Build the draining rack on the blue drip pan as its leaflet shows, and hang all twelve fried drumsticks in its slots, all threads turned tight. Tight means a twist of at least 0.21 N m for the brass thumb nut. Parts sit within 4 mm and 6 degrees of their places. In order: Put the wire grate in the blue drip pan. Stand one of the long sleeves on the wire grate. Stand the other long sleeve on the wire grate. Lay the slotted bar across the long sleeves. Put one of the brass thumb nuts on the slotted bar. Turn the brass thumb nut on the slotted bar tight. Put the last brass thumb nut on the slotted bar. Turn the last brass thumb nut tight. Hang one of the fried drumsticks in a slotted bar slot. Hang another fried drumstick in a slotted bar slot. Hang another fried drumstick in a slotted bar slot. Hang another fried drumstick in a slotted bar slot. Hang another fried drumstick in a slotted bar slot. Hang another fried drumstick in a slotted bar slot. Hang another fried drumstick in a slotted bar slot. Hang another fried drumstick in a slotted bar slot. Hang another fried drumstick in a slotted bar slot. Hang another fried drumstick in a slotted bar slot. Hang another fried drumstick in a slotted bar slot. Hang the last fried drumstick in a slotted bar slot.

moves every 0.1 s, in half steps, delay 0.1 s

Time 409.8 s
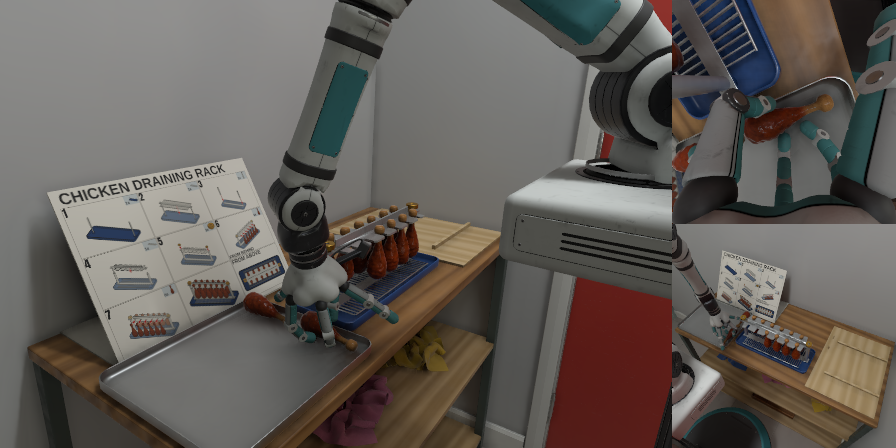C518 R497606432517595525460530413037t500474647i613464629m516522647r485521647l388463630e530454413

Rt500499500r500499500
Rt500502499m499499500r501497499
Rt500505497i498501502m498498498r503495497l501500501
Rt500506498i494502505m499498499r503495498l502501502
Rl503501503
Ri494502505
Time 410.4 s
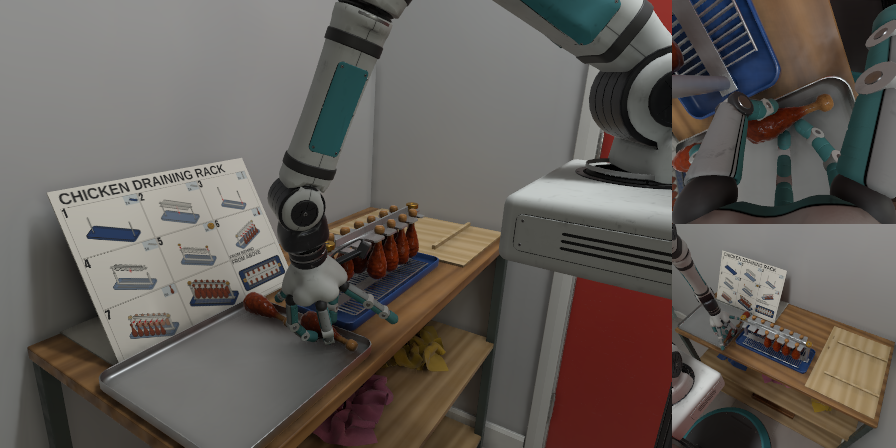C518 R497606432518595525460530413032t500475647i609465632m513518646r486520647l390464632e530454413

R500498497i495501504m499498499l503501502
R485498486i495501504
R469498475
R463498470l504501503
R466496472
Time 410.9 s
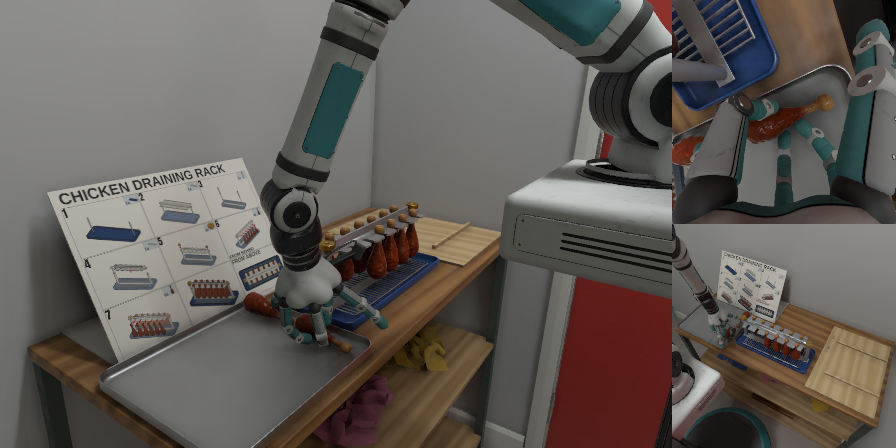C518 R492606429518595525460530413032t500475647i603466638m513518647r486520647l394465634e528456410

R482496484l505501503
hold
R503498500
hold
Rt500503499r502497499
